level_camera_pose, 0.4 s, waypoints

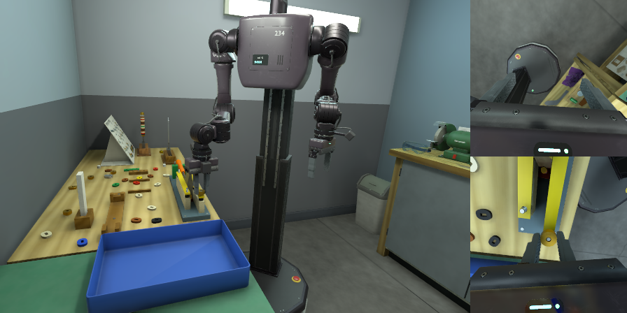R -105 369 896, 0 100 0, 85 0 53, 27. L 317 282 910, 0 100 0, -68 0 -73, 110. Base. Camera 1252, 1 26 97, 100 -5 0
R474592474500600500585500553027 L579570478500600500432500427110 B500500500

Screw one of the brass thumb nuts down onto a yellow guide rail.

R474592474500600500577500564042
